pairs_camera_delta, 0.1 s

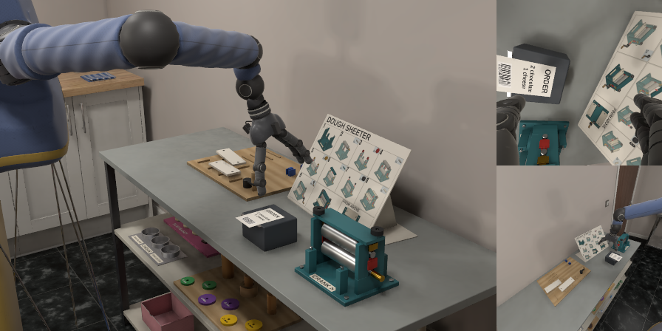R 98 20 1774, 35 88 32, 69 -48 54, 152, tips 0 -91 177, 15 90 178, -15 90 178. Base. Camera 812, -3 -94 -34

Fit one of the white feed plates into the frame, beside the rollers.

position x=-24 y=-10 z=+50 rotation rx=-1.3 ry=-7.8 rz=-2.1 grip=-1 thumb thumb_x=+0 thumb_y=-1 thumb_z=+0 index index_x=+0 index_y=+0 index_z=+0 middle middle_x=+0 middle_y=+0 middle_z=+0 | base forward=+0 left=+0 turn_left=+0.0
